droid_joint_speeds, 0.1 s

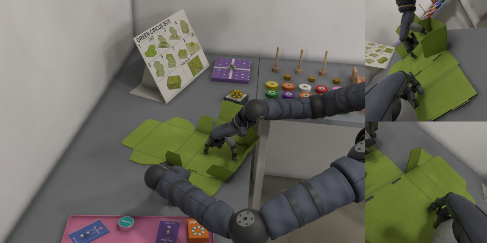R joints 52 16 -61 98 24 -85 52, 562 2 15, 1 0 -100, 98 19 1, 61, tips 13 -6 124, 14 96 126, 6 44 73, -10 41 65, -21 39 58. L joints 59 47 -63 69 116 -67 -81, 586 234 3, 10 -20 -98, -7 98 -20, 30, tips 15 -15 107, 16 -78 108, 6 -44 74, -10 -40 66, -21 -39 60. Torso joints 576. Base. Camera 41 1174 962, 42 -73 -54, -87 -50 1

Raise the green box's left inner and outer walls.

[0.00, 0.01, 0.00, 0.03, -0.01, -0.01, 0.01, 0.39, 0.000, 0.000, 0.000, 0.000, 0.000, 0.000, 0.000, 0.000, 0.000, 0.000, 0.000, 0.000, 0.000, 0.000, 0.000, 0.07, 0.11, 0.04, 0.21, -0.01, -0.05, 0.18, 0.70, 0.000, 0.000, 0.000, 0.000, 0.000, 0.000, 0.000, 0.000, 0.000, 0.000, 0.000, 0.000, 0.000, 0.000, 0.000, 0.000, 0.000, 0.000, 0.00]
